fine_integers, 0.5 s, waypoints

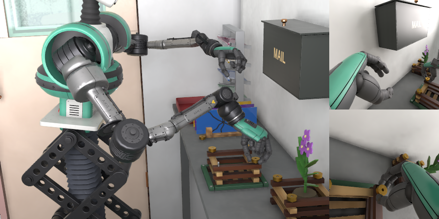R 565 -167 88, 0 1 -100, 96 -28 0, 18, tips 15 30 124, 23 64 125, 6 62 126, -10 41 57, -21 41 51. L 519 170 291, 11 -70 -71, -85 30 -43, 32, tips 15 -23 124, 24 -71 125, 6 -70 125, -10 -40 66, -21 -39 59. Base. Camera 402 -1432 641, -8 95 -29, 100 8 -4
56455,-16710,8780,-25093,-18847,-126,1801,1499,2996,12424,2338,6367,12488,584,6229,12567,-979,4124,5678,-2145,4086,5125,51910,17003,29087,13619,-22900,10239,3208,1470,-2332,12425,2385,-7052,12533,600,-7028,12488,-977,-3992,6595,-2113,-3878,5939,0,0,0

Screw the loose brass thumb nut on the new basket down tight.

56555,-16614,8779,-24509,-19626,97,2247,1539,2678,12429,2375,6622,12517,588,6531,12563,-1008,4069,5732,-2099,4073,5125,51920,17005,29086,13620,-22900,10240,3211,1452,-2310,12426,2379,-7014,12494,599,-6990,12494,-981,-3983,6589,-2054,-3887,5870,-12,-11,0
